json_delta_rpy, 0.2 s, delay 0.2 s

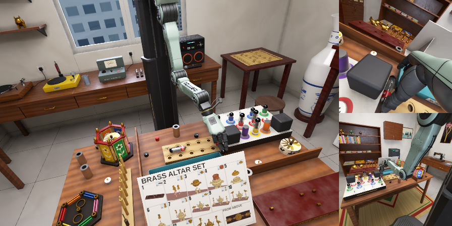R 678 -113 95, 10 18 -98, 92 -40 2, 79, tips 19 -10 148, 19 122 149, 8 53 89, -13 48 80. Base. Camera 1174 -711 818, -71 42 -56, 56 82 -10

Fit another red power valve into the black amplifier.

{"arm": {"position": {"x": -0.7, "y": -0.1, "z": -10.5}}}
